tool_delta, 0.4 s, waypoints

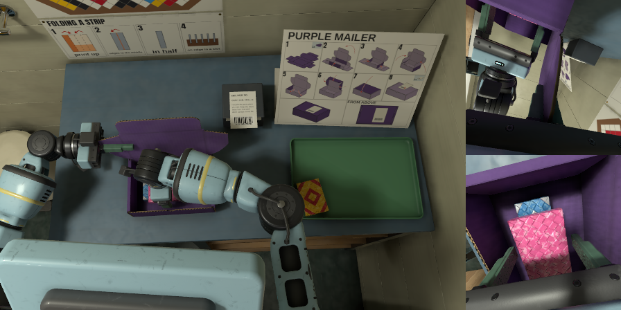R -196 1084 251, 0 100 1, -8 -1 100, 91. L -280 970 338, 100 9 4, -6 13 99, 3. Base. Camera 1945, -1 95 30, 100 1 0

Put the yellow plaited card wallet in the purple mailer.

R497497466500500500500 L502500500500500500502 B500500500
